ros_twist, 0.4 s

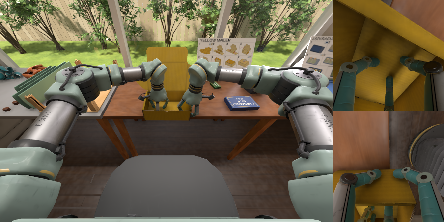R 523 -120 777, 0 7 -100, -85 52 3, 32, tips 0 -26 144, 21 8 142, -21 13 143. L 567 44 761, 2 1 -100, 54 84 1, 48, tips 0 35 146, 25 -15 144, -29 -14 145. Base. Head 0 46. Camera 104 -2 1224, 69 0 -72, 0 -100 0

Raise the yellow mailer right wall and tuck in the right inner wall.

right_twist: {linear: {x: 0.000, y: -0.005, z: 0.003}, angular: {x: 0.00, y: 0.00, z: 0.00}}
right_gripper: {position: 0.017}
right_thumb: {thumb_x: 0.000, thumb_y: 0.003, thumb_z: 0.002}
right_index: {index_x: 0.006, index_y: 0.008, index_z: 0.006}
right_middle: {middle_x: -0.012, middle_y: 0.006, middle_z: 0.010}
left_twist: {linear: {x: 0.000, y: 0.000, z: 0.000}, angular: {x: 0.00, y: 0.00, z: 0.00}}
left_gripper: {position: 0.058}
left_thumb: {thumb_x: 0.000, thumb_y: 0.000, thumb_z: 0.000}
left_index: {index_x: 0.000, index_y: 0.000, index_z: 0.000}
left_middle: {middle_x: 0.000, middle_y: 0.000, middle_z: 0.000}
cmd_vel: {linear: {x: 0.000, y: 0.000}, angular: {z: 0.000}}
head: {pan: 0.00, tilt: 0.00}
